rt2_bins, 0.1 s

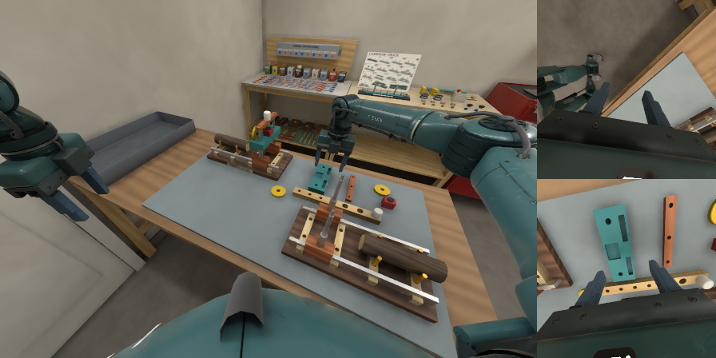R 601 -277 110, -1 1 -100, -47 -88 0, 76. L 378 320 240, 0 0 -100, 100 -1 0, 58. Base. Camera 113 -8 512, 73 -7 -67, -10 -100 0

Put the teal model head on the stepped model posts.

0 132 129 119 128 128 125 79 128 128 128 128 128 128 121 128 128 128
